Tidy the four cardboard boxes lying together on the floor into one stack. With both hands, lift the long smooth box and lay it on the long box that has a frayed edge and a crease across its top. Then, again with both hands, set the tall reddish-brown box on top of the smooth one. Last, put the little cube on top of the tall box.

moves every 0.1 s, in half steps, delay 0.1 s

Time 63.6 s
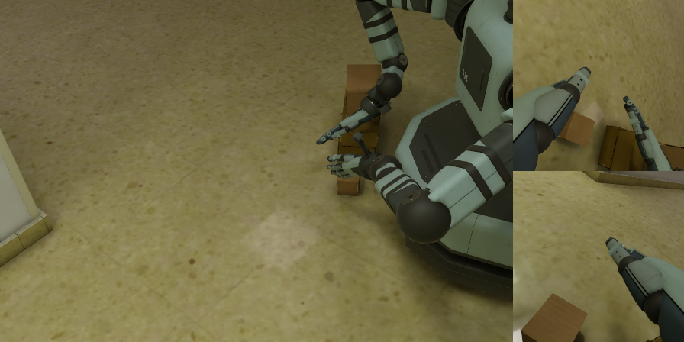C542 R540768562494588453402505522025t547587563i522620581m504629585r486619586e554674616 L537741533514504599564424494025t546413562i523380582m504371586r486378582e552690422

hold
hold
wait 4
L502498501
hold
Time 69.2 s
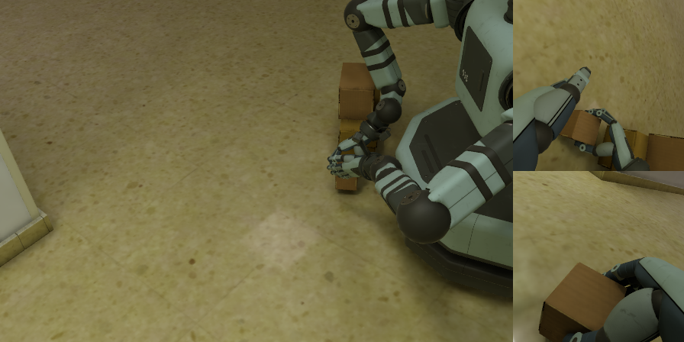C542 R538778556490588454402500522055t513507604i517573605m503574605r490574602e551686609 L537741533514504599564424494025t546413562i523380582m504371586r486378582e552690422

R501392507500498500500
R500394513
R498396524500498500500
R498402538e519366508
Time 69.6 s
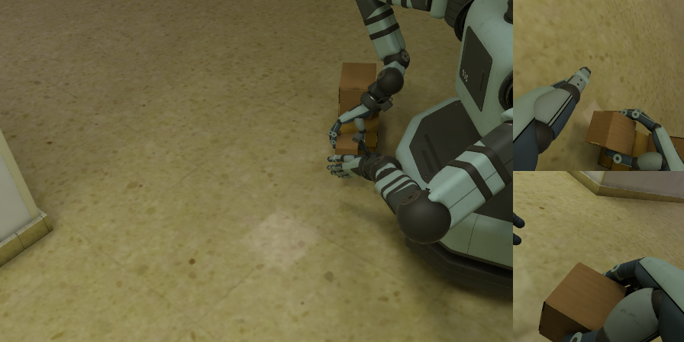C542 R538755560490588454402500521055t513507604i517573605m503574605r490574602e556664618 L537741533514504599564424494025t546413562i523380582m504371586r486378582e552690422

R494408554500498500500e517354482
R490416569500496500500e528358470
R492428582e535378469
R492436591e539400469
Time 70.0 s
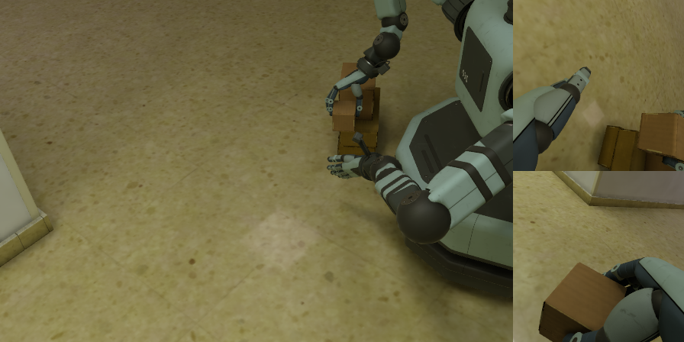C542 R537736574491588454402500519055t513507604i517573605m503574605r490574602e562634613 L537741533514504599564424494025t546413562i523380582m504371586r486378582e552690422

R497446594e538426475
R505448596e539446482
R518452594
R531460594
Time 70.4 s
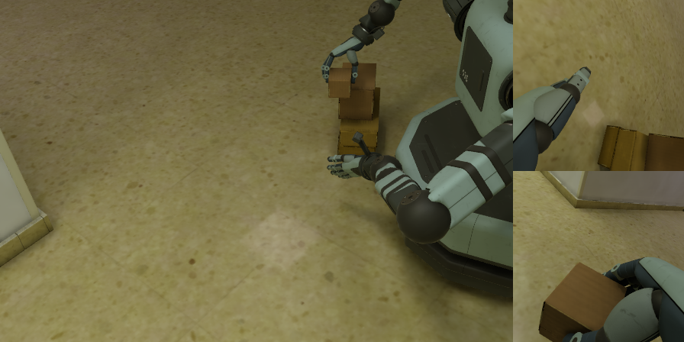C542 R537725595491588454402500519055t513507604i517573605m503574605r490574602e571620610 L537741533514504599564424494025t546413562i523380582m504371586r486378582e552690422

R547470589
R561484581e526506523
R558508565e505530532
R544530549500498500500e503542540
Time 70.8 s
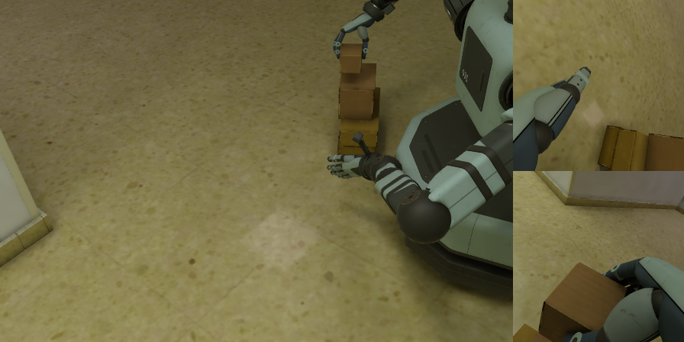C542 R548722613491588454402500519055t513507604i517573605m503574605r490574602e577621615 L537741533514504599564424494025t546413562i523380582m504371586r486378582e552690422

R526536528
R509530509
R502516501
hold
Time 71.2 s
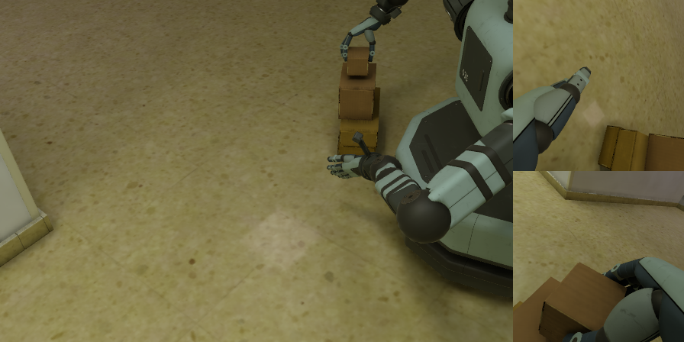C542 R552729617492588454402500518055t513507604i517573605m503574605r490574602e578628620 L537741533514504599564424494025t546413562i523380582m504371586r486378582e552690422

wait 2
R501502498
R503506499t499515499
R502508501
R502506501
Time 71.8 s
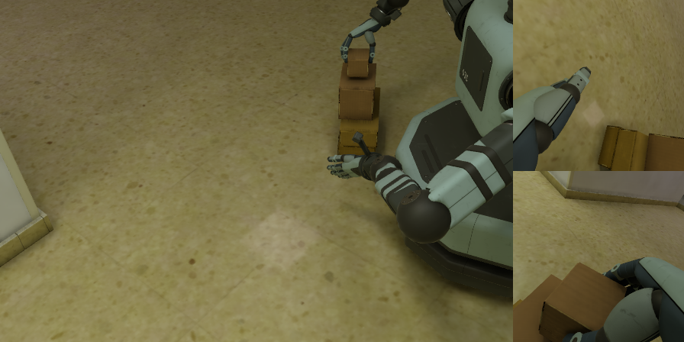C542 R552730617492588454402500518055t513507604i517573605m503574605r490574602e578629621 L537741533514504599564424494025t546413562i523380582m504371586r486378582e552690422

R503506499
R503508499
R502508501
R502508501
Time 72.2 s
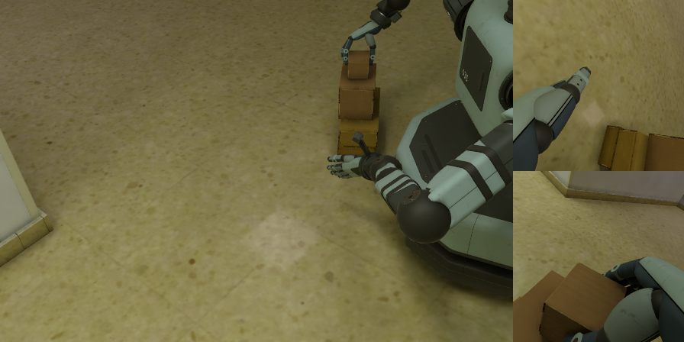C542 R552732617492588454402500518055t512507604i517573605m503574605r490574602e578630623 L537741533514504599564424494025t546413562i523380582m504371586r486378582e552690422

R501508498
R501496498
hold
hold
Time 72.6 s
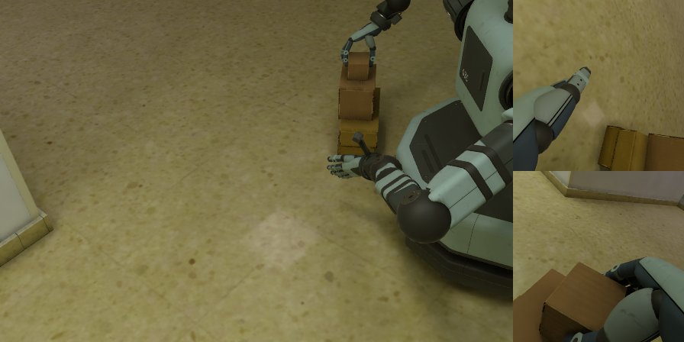C542 R552732617491588454402500518055t512507604i518573605m503574605r490574602e578630622 L537741533514504599564424494025t546413562i523380582m504371586r486378582e552690422

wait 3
Rt500509500i500495500m500497500r500499500
Rt500502500i500499500m500499500r500499500
Rt500499500i500501500m500501500r500501500
hold
Ri500501500m500501500r500502500
Rt500499500i500501500m500502500
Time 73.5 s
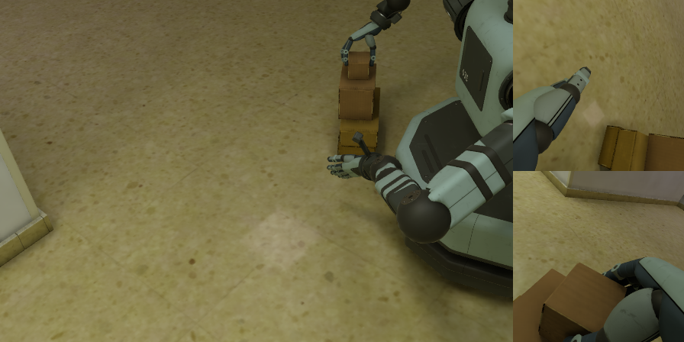C542 R552732617491588454402500518059t512504604i518575605m503576605r490576602e578630622 L537741533514504599564424494025t546413562i523380582m504371586r486378582e552690422

Rt500496500i500504500m500504500r500504500
Rt500491500i500508500m500507500r500507500
Rt500489500i500510500m500510500r500510500
Rt500491499m500509500r500509500
Ri500504499r500505500
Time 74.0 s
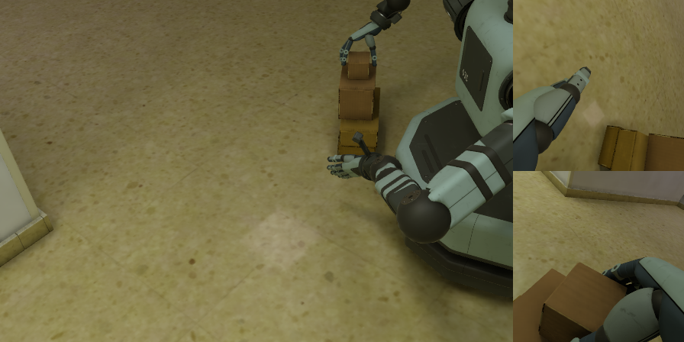C542 R552732617492588454402500518081t512493604i518586605m503586606r490586602e578630622 L537741533514504599564424494025t546413562i523380582m504371586r486378582e552690422

Rm500502500
R502496501
R502490505
R501478510
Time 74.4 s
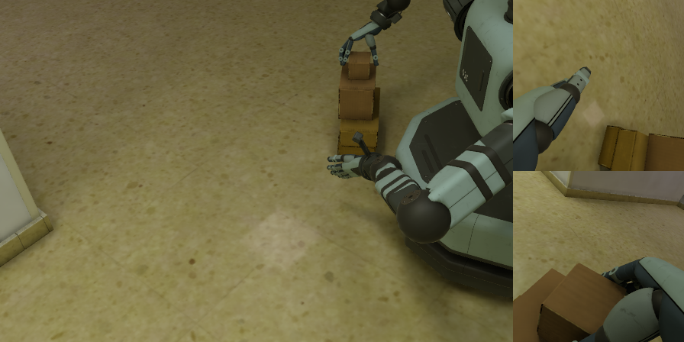C542 R552731617492588454402500518081t512491604i518584606m503588606r490588602e578630622 L537741533514504599564424494025t546413562i523380582m504371586r486378582e552690422

R503466515
R499458527
R493452546
R484456564
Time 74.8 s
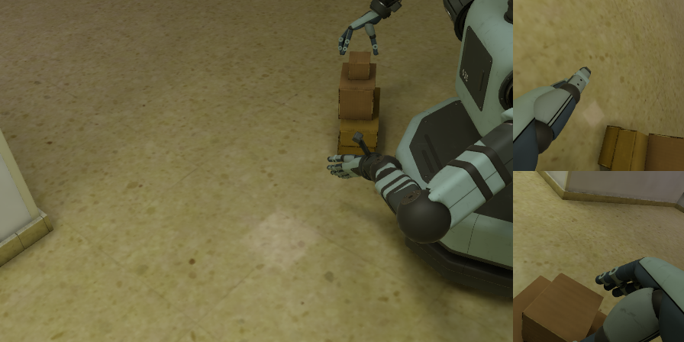C542 R552723624492588454402500518081t512491604i518584606m503588606r490588602e579625619 L537741533514504599564424494025t546413562i523380582m504371586r486378582e552690422

R473474576
R467490582
R466496579
R468498572
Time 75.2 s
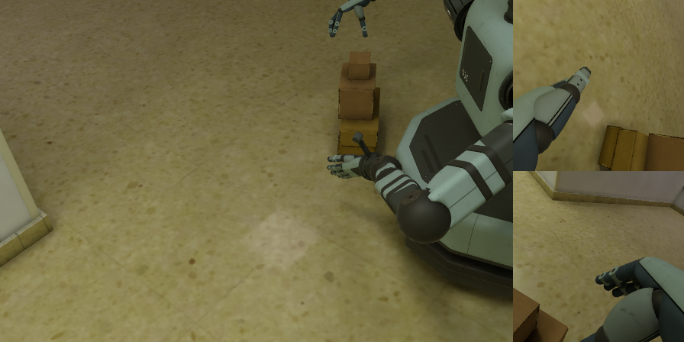C542 R544719643492588453402500518081t512491604i518584606m503588606r490588602e583629624 L537741533514504599564424494025t546413562i523380582m504371586r486378582e552690422

R474498556
R484498539
R492498519
hold
